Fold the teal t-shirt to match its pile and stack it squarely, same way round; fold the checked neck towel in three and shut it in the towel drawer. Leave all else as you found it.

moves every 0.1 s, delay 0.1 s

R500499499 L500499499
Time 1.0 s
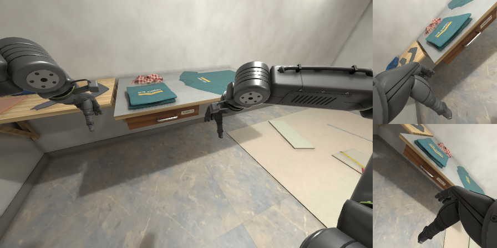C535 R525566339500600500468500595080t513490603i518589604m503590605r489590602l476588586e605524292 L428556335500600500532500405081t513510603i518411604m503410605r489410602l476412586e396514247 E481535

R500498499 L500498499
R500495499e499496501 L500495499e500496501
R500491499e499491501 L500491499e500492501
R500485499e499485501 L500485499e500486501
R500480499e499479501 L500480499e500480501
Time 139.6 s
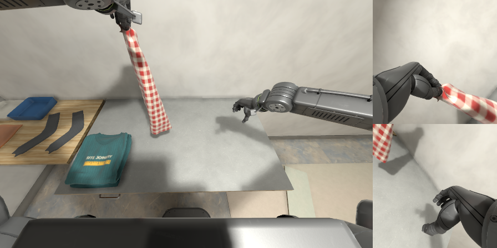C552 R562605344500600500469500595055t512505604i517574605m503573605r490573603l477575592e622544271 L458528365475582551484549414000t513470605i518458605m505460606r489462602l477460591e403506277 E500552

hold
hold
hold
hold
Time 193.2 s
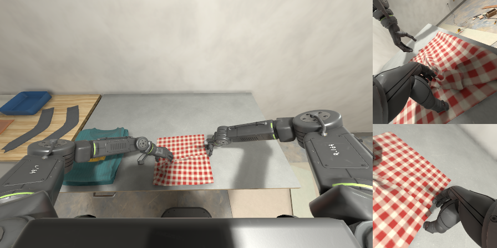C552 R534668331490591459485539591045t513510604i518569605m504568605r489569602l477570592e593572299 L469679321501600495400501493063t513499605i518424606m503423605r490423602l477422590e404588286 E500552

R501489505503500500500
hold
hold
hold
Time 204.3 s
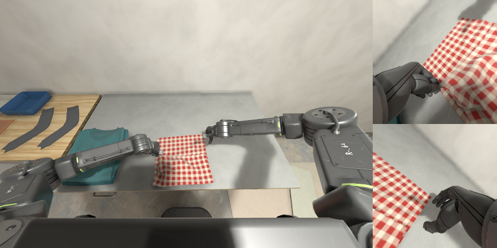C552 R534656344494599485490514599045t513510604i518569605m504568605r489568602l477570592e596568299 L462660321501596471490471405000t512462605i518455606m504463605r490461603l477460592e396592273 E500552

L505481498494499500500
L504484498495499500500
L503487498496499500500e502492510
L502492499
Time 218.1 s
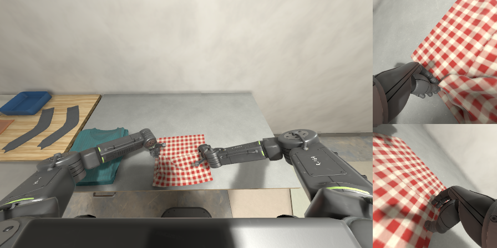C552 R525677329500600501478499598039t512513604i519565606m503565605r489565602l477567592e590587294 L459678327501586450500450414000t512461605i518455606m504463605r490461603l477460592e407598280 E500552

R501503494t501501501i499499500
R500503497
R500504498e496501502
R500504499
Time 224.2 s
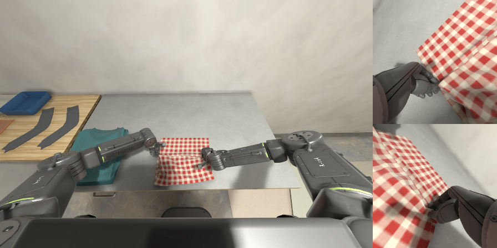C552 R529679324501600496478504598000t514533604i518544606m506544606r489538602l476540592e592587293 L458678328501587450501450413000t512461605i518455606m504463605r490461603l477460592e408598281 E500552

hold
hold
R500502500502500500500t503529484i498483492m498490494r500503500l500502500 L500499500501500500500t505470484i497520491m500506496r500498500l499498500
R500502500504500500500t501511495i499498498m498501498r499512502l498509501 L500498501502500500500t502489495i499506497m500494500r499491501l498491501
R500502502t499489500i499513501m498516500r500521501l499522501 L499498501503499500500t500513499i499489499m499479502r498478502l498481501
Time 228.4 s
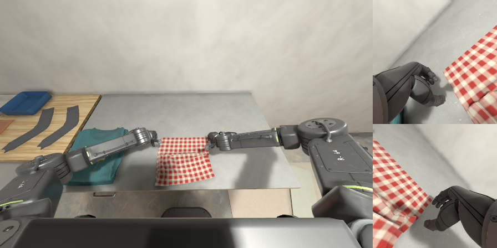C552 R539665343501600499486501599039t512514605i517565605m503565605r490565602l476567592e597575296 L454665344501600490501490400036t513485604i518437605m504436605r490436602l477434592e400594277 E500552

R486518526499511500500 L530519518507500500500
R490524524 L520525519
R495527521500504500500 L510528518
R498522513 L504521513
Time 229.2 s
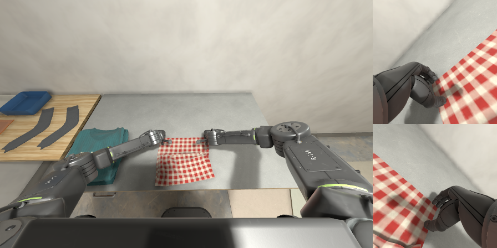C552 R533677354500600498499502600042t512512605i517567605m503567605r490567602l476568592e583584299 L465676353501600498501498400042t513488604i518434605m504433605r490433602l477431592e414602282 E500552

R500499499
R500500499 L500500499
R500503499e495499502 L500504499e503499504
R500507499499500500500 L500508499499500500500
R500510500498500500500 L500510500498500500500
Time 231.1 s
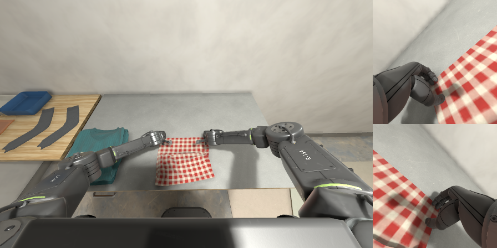C552 R533680355500600497499503600029t512519605i517563605m503561605r490560602l476562592e580586300 L465680355501600497501497400031t513482605i517438605m503439605r490440602l477436592e417603283 E500552

Rt500505500i500494500m500495500r500494500l501495500 Lt500496500i500505500m500504500r500505500l500505500
Rt500505500i501494500m500495500r500494500l500495500 Lt500496500i500505500m500504500r500505500l500505500
R501504497t500504500i501494500m500495500r500494500l500495500 Lt500496500i500505500m500504500r500505500l500505500
Rt500505500i500494500m500495500r500494500l500495500 Lt500496500i500505500m500504500r500505500l500505500
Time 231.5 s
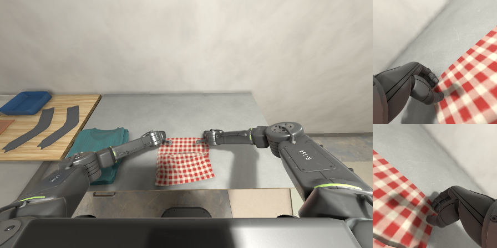C552 R533680355500600496499504600019t512525605i518557606m503555605r490553602l477555592e580586300 L465680355501600497501497400022t513478605i517443605m503444605r490446602l477442592e416603283 E500552

Rt500505500i500494500m500495500r500494500l500494500 Lt500496500i500505500m500504500r500505500l500506500
Rt500505500i500494500m500495500r500494500l500494500 Lt500495500i500505500m500504500r500505500l500506500
Rt500505500i500494500m500495500r500494500l500494500 Lt500495500i500505500m500504500r500505500l500506500
Rt500505500i500494500m500495500r500494499l500494500 Lt500495500i500504500m500504500r500505500l500506500
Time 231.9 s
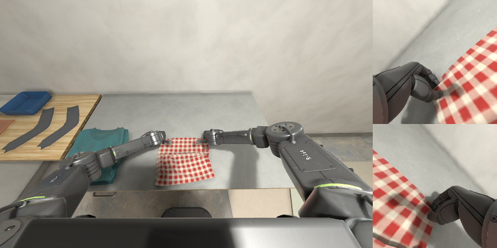C552 R533680355500600496499504600006t513530605i518550605m503548605r490545603l477548592e580586300 L465680354501600497501497400011t513473605i517448605m503449605r490452602l476450592e417603283 E500552

Rt500506500i500494500m500495500r500494499l500494500 Lt500495500i500504500m500504500r500505500l500506500
Rt500506500i500494500m500495500l500494500 Lt500495500i500504501m500504501r500505500l501506500
Rt500508499i500496500m500494500 Lt500495500i500504501m500504501r500506500l501506500
Rt500506498m500498499 Lt500494500i500506500m500505500
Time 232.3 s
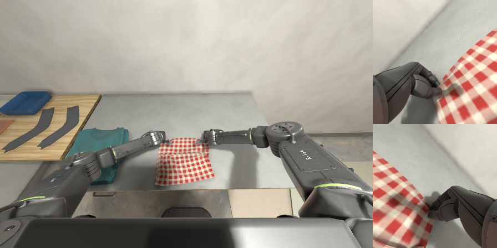C552 R533680355500600496499504600000t512532606i518545606m503544606r489539602l476541592e580585301 L465680354501600497501497400002t513468605i517453606m503454605r489458603l477457592e416603283 E500552

Rt502520493i499489496m500494497 Lt500493499i500508498m500506499
Rt504534485i498482492m501490495 Lt500492499i500503499m500506500
Rt505542478i498479489m501487494 Lt500489497i500506498m500502499
Lt502475491i499513495m501505497
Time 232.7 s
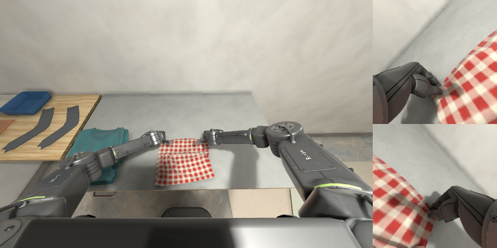C552 R533680355500600496499504600000t513533606i518543606m503544606r490538602l476540592e580585301 L465680355501600497501497400000t513468606i518456606m503458606r489462602l477460592e416603283 E500552

Lt504462481i498521490m501510494
Lt505459478i497523488m501512494
hold
hold
hold
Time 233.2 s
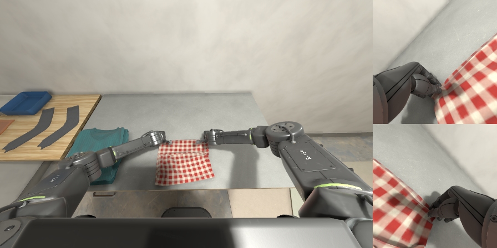C552 R533680355501600496499504600000t513535606i518544606m506544606r490538602l476540592e580585301 L465680355501600497501497400000t512465606i518456606m504458606r489462602l477460592e416603284 E500552

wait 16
R500497499500500500500 L499496500
R500491500501500500500 L499489500
R500484501 L499483501501500500500
R500478501502500500500 L500478501
R500476500 L500476500502500500500
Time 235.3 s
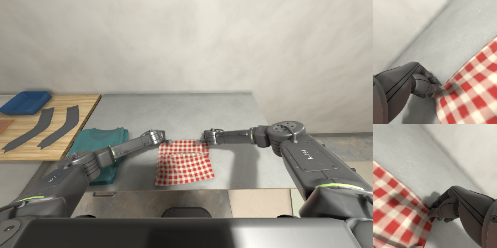C552 R534678355501600496499504600000t513535606i518544606m506544607r490538602l476540592e581584300 L465678354501600496501496400000t512465606i518456606m504458606r489462602l477460592e415602283 E500552

R500477500 L500477500
R500484500501500500500 L500483500
hold
hold
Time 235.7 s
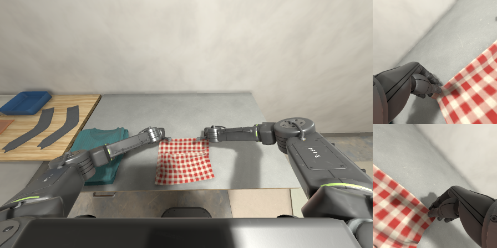C552 R533671355501600498499502600000t513535606i518544606m506544607r490538602l476540592e584581301 L465671355501600498501498400000t512465606i518456606m504458606r489462602l477460592e412600283 E500552

hold
R500499499
hold
R500498499 L500498499
R500492499e500493503 L500492499
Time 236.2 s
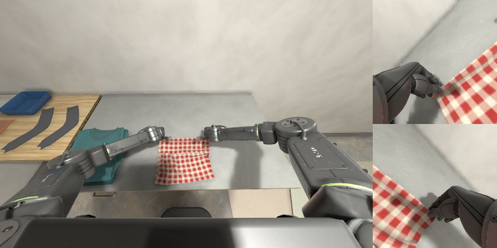C552 R533670355501600498499502600000t513535606i518544606m506544607r490538602l476540592e585580300 L465670355501600498501498400000t512465606i518456606m504458606r489462602l477460592e412600283 E500552

R500483500 L500483500
R500470500 L500471500501500500500
R500460501501500500500 L500460501e488484505
R500453501 L500453501e487481507
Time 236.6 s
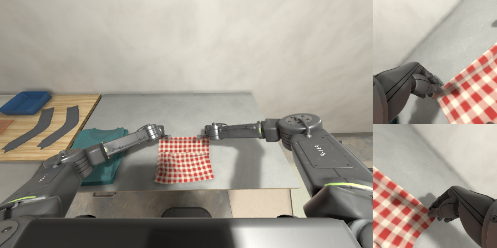C552 R533665355501600498499502600000t513535606i518544606m506544607r490538602l476540592e586577301 L465665355501600498501498400000t512465606i518456606m504458606r489462602l477460592e411598283 E500552

R500450502 L500450502501500500500e488480508
R500450502501500500500 L500450502e490481507
R500449503 L500450503501500500500e491481507
R500450503501500500500 L500449503501500500500
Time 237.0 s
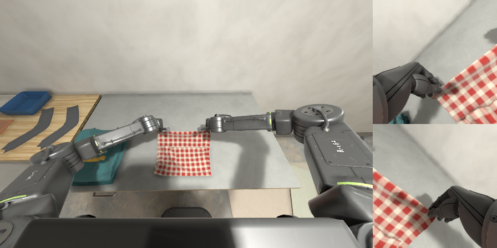C552 R533649357501600499499501600000t513535606i518544606m506544607r490538602l476540592e591568302 L464649356501600500501499400000t512465606i518456606m504458606r489462602l477460592e406592285 E500552

R500449504501499500500e508471500 L500449504502500500500
R499449505502499500500e508471499 L500449505
R499449506e506472499 L500449506502500501500
R499450507502500500500e505473499 L500449506
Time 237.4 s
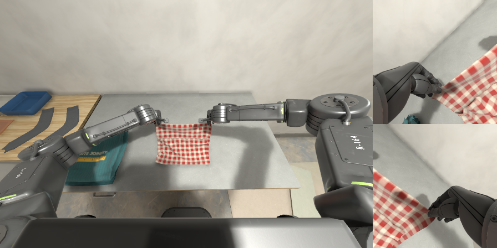C552 R533634358500600501499499600000t513534606i518544606m506544607r490538602l476540592e594559301 L464634358501600501501501400000t512465606i518456606m504458606r489462602l477460592e404586287 E500552

R500450507e504473499 L500449507502500500500e497475512
R500450508502500500500e503474498 L500450508502500500500e496469513
R500449509502500500500e502475498 L500450508503500500500e495460514
R500450509503500500500e501476498 L499450509e497457514
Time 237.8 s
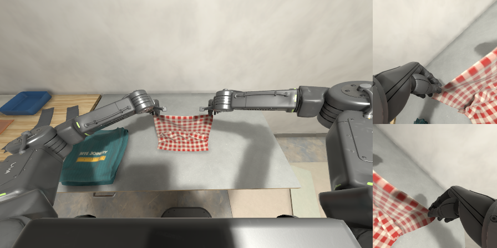C552 R533618361500600503499497600000t513534606i518544606m506544607r490538602l476540592e596551300 L464618360500600503501503400000t512465606i518456606m504458606r489462602l477460592e402579290 E500552

R500451510503500500500e500477498 L499450509503500500500e497454512
R500451511503500500500 L499450511503500500500e499453511
R500450512503500500500 L500450512504500500500e500452509
R500451513504500500500e498486499 L500451514504500500500e503454508
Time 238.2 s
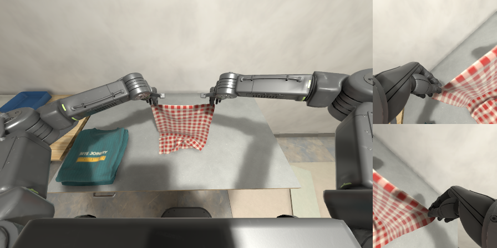C552 R533603365500600506499494600000t513534606i518544606m506544607r490538602l476540592e597543299 L464603364500600507501507400000t512465606i518456606m504458606r489462602l477460592e401565294 E500552

R499451515504500500500e494481500 L500451515504500500500e504459508
R500452517505500500500e493481500 L499451516504500500500e507461507
R499453518505500500500e491480501 L499452517504500500500e508466505
R499454520505500500500e490483501 L499453519504500500500e509472507
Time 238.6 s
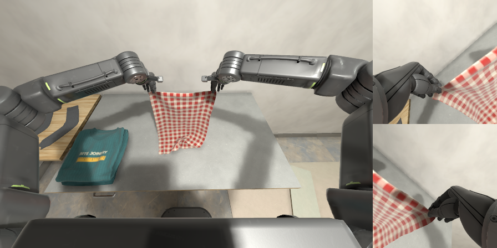C552 R533588370500599510499490599000t513534606i518544606m506544607r490538602l476540592e596537299 L464588369500599511501511401000t512465606i518456606m504458606r489462602l477460592e402551296 E500552

R500455521504500500500e488485503 L500455521504500500500e512478507
R500457524504500500500e486486504 L500457525504500500500e515482509
R500460526 L500460527504500500500
R500466525503500500500 L500466525
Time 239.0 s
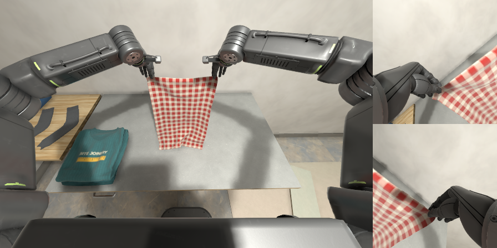C552 R533574377501599514499486599000t513534606i518544606m506544607r490538602l476540592e593532299 L464574376500599515501515401000t512465606i518456606m504458606r489462602l477460592e405543298 E500552

R500473521503500500500 L500473520503500500500
R500483513 L500483513
hold
hold
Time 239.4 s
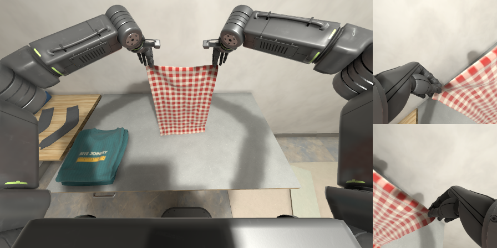C552 R533566384501599517499483599000t513534606i518544606m506544607r490538602l476540592e589529300 L464566383500599517501517401000t512465606i518456606m504458606r489462602l477460592e409540300 E500552

hold
L500499498
hold
hold
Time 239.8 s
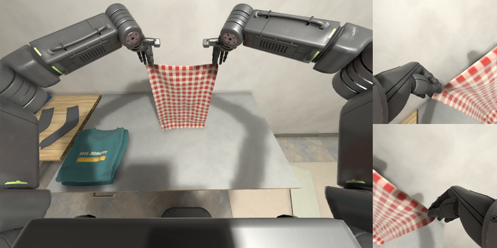C552 R533565384501599517499483599000t513534606i518544606m506544607r490538602l476540592e588529301 L464565383500598517501517402000t512465606i518456606m504458606r489462602l477460592e410539300 E500552

hold
hold
hold
hold
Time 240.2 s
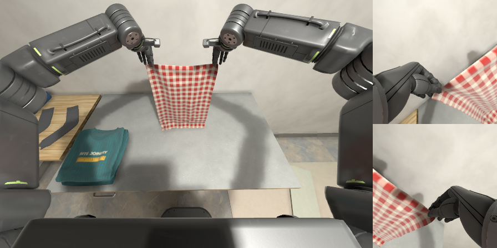C552 R533566384501599517499483599000t513534606i518544606m506544607r490538602l476540592e588529301 L464565383500598517501517402000t512465606i518456606m504458606r489462602l477460592e410539300 E500552

hold
hold
hold
hold
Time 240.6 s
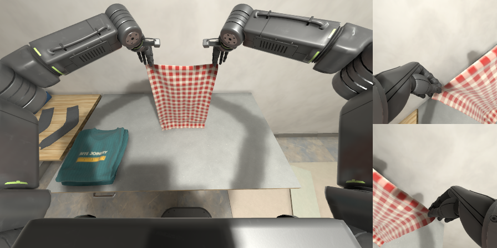C552 R533566384501599517499483598000t513534606i518544606m506544607r490538602l476540592e588529301 L464565383500598517501517402000t512465606i518456606m504458606r489462602l477460592e410539300 E500552

hold
hold
hold
hold
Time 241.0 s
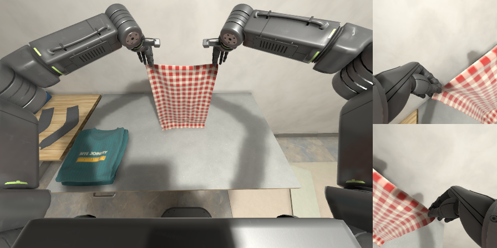C552 R533566384501599517499483598000t513534606i518544606m506544607r490538602l476540592e588529301 L464565383500598517501517402000t512465606i518456606m504458606r489462602l477460592e410539300 E500552

hold
hold
hold
hold
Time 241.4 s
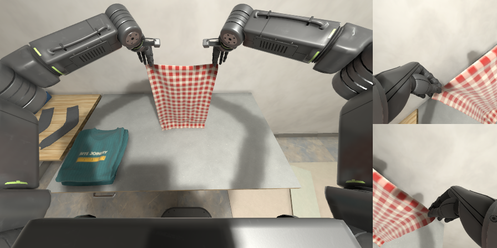C552 R533566384501599517499483598000t513534606i518544606m506544607r490538602l476540592e588529301 L464565383500598517501517402000t512465606i518456606m504458606r489462602l477460592e410539300 E500552

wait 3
R500494502501500500500 L500494502501500500500
R500488505502500500500 L500488505502500500500
R500479511504500500500 L500479511504500500500
R500472514505500500500 L500472514505500500500
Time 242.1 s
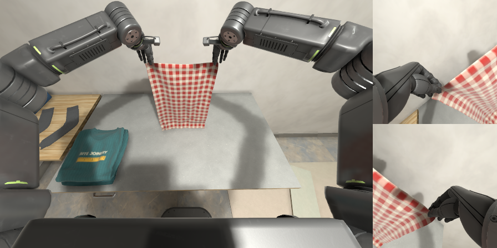C552 R533564386501598518499482598000t513534606i518544606m506544607r490538602l476540592e588529301 L464564385500598518501518402000t512465606i518456606m504458606r489462602l477460592e410539300 E500552

R500468517506500500500 L500467517506500500500
R500467518506500500500 L500466517507500500500
R500471516506500500500 L500470515506500500500
R500476512 L499476512505499500500
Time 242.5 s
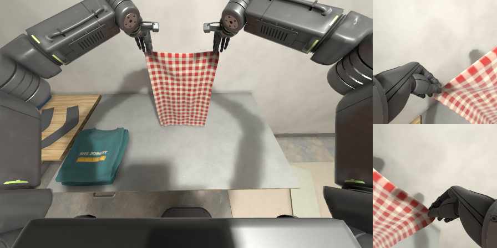C552 R533554391500597524499476597000t513534606i518544606m506544607r490538602l476540592e584527302 L464554390500597524501524403000t512465606i518456606m504458606r489462602l477460592e414536302 E500552

R500484507503500500500 L500485507
hold
hold
hold
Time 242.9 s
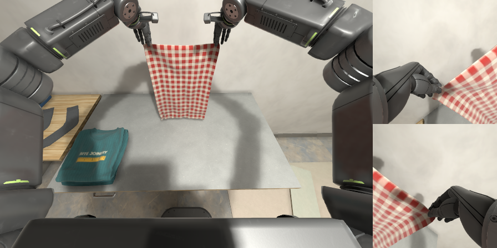C552 R532550394500596526499474596000t513535606i518544606m506544607r490538602l476540592e582525302 L463549393500596527502527404000t512465606i518456606m504458606r489462602l477460592e416534302 E500552

hold
hold
hold
hold
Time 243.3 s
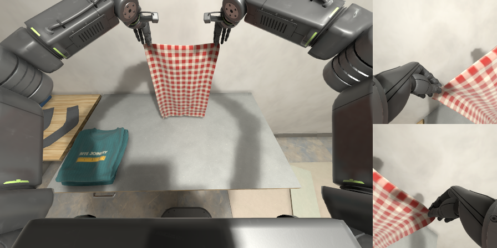C552 R532549394500596527499473596000t513535606i518544606m506544607r490538602l476540592e582525302 L464549393500596527502527404000t512465606i518456606m504458606r489462602l477460592e416534302 E500552

Re498498499 L500499498
R500499497
R500499497
hold
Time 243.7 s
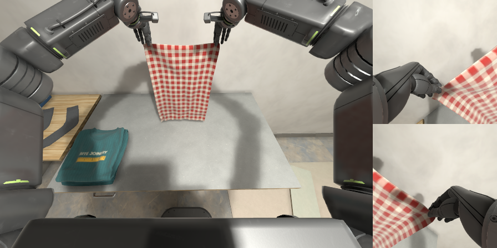C552 R532549394500596527499473596000t513535606i518544606m506544607r490538602l476540592e582525302 L464549393500596527502527404000t512465606i518456606m504458606r489462602l477460592e416534302 E500552

hold
L500499498
hold
hold
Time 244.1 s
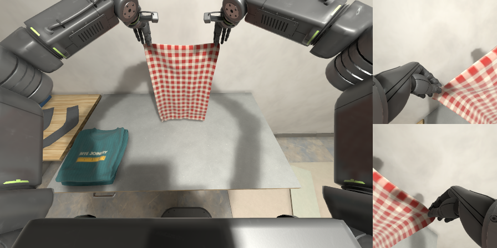C552 R532549394500596527499473596000t513535606i518544606m506544607r490538602l476540592e582524302 L464549393500596527502527404000t512465606i518456606m504458606r489462602l477460592e416534302 E500552

hold
hold
hold
hold
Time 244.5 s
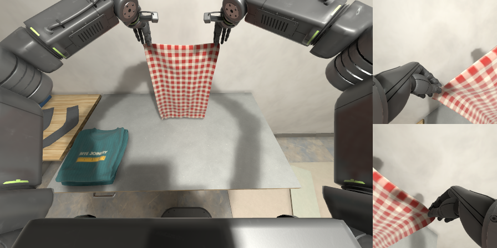C552 R532549394500596527499473596000t513535606i518544606m506544607r490538602l476540592e582524302 L463549393500596527502527404000t512465606i518456606m504458606r489462602l477460592e416534302 E500552

hold
hold
hold
hold
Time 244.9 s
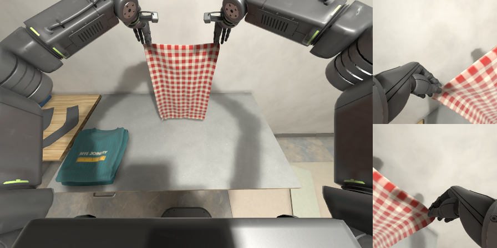C552 R532549394500596527499473596000t513535606i518544606m506544607r490538602l476540592e582524302 L463549393500596527502527404000t512465606i518456606m504458606r489462602l477460592e416534302 E500552

hold
hold
hold
hold
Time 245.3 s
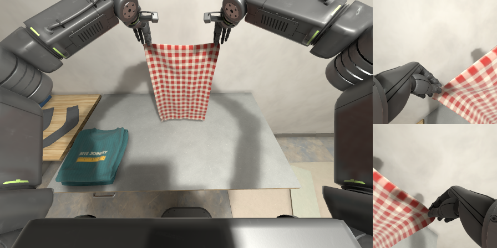C552 R532549394500596527499473596000t513535606i518544606m506544607r490538602l476540592e582524302 L463549393500596527502527404000t512465606i518456606m504458606r489462602l477460592e416534302 E500552

hold
hold
hold
hold
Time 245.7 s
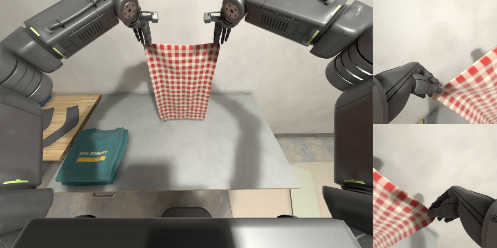C552 R532549394500596527499473596000t513535606i518544606m506544607r490538602l476540592e582524302 L463549393500596527502527404000t512465606i518456606m504458606r489462602l477460592e416534302 E500552

hold
hold
hold
hold
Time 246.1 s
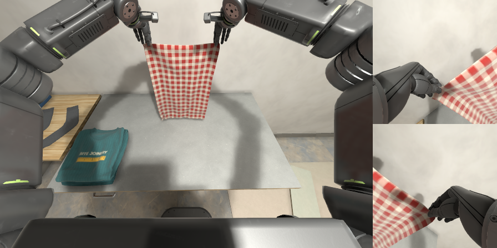C552 R532549394500596527499473596000t513535606i518544606m506544607r490538602l476540592e582524302 L463549393500596527502527404000t512465606i518456606m504458606r489462602l477460592e416534302 E500552

hold
hold
hold
R501506496 L500506496e499501500
R501514492 L500513492e495504499
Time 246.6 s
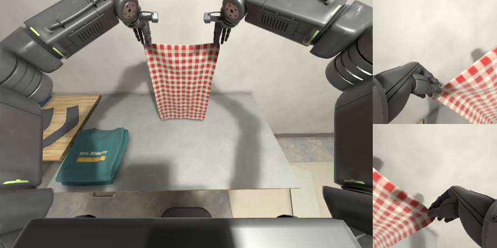C552 R532549394500596527499473596000t513535606i518544606m506544607r490538602l476540592e582524302 L464549393500596527502527404000t512465606i518456606m504458606r489462602l477460592e416534302 E500552

R501524486 L500523486e488509496
R500530481499500500500 L500530481499500500500e485512495
R500533475498500500500 L501533475498501500500
R500531471497500500500 L501532471497500500500
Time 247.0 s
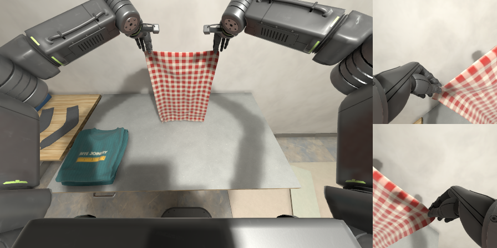C552 R533557390501596527499473596000t513535606i518544606m506544607r490538602l476540592e585526301 L463556389500596527502527404000t512465606i518456606m504458606r489462602l477460592e413536301 E500552

R501528466497500500500 L501529466496500500500
R501525462496500500500 L501526462496500500500
R501524459496500500500 L501524460496500500500e482504488
R501523459496500500500 L500523459496500500500e483498487
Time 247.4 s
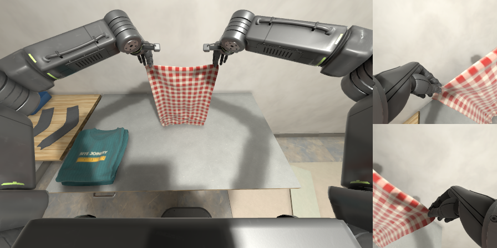C552 R533566380501597524499476597000t513535606i518544606m506544607r490538602l476540592e591529299 L464566379500597524502524403000t512465606i518456606m504458606r489462602l477460592e407540298 E500552

R500524460496500500500 L500524460496500500500e484497487
R500526462496500500500 L500526462496500500500e485500488
R500528464495500500500 L501528464495500500500e488499490
R501529465495500500500 L501529466495500500500e490499491
